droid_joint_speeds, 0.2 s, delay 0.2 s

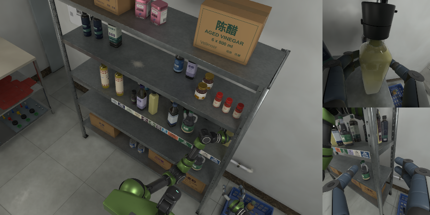R joints 36 24 138 106 -99 75, 504 -238 978, 85 53 -9, 53 -85 0, 83, tips 0 -51 146, 12 50 147, -12 50 147. L joints -18 65 89 35 -80 85, 793 -69 1121, 94 -22 -26, -22 -98 0, 52, tips 0 30 144, 12 -40 146, -12 -39 146. Torso joints 272. Base. Camera -371 -145 2442, 59 32 -74, 55 -83 8

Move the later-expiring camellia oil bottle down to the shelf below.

[0.00, 0.00, 0.00, 0.00, 0.00, 0.00, 0.34, 0.000, 0.000, 0.000, 0.000, 0.000, 0.000, 0.000, 0.000, 0.000, 0.00, 0.00, 0.00, 0.00, 0.01, 0.00, 0.70, 0.000, 0.000, 0.000, 0.000, 0.000, 0.000, 0.000, 0.000, 0.000, 0.000, 0.000, 0.000, 0.00]
